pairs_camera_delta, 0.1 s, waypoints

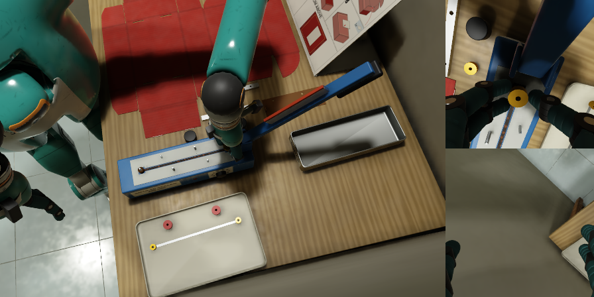R -335 146 543, -19 70 69, 54 -51 67, 126, tips 0 -75 146, 12 74 147, -12 74 147. L 13 -8 781, 6 35 93, 48 81 -33, 18, tips 0 18 146, 12 -17 146, -12 -18 146. Base. Camera 829, -5 -34 -94

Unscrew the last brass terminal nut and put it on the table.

R: position x=-1 y=+1 z=+0 | L: position x=-2 y=+1 z=+0 rotation rx=+1.2 ry=+8.9 rz=+24.4 grip=+2 thumb thumb_x=+0 thumb_y=+2 thumb_z=+0 index index_x=+0 index_y=-1 index_z=+0 middle middle_x=+0 middle_y=-1 middle_z=+0 | base forward=+0 left=+0 turn_left=+0.0
